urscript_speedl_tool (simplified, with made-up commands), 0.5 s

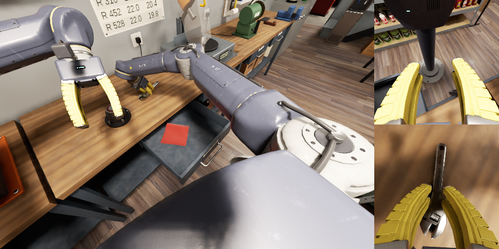R -249 564 714, 19 87 46, 93 0 -38, 22. L -218 272 223, 31 63 -71, -86 -12 -49, 64. Camera 1477, 0 79 61, 100 0 0

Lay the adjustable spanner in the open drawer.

right: speedl(in_tool([0.026, 0.006, -0.050, 0.00, 0.00, 0.00]), a=5)
right: rq_move(255)
left: speedl(in_tool([0.029, -0.019, 0.007, 0.05, 0.44, -0.11]), a=5)
left: rq_move(108)
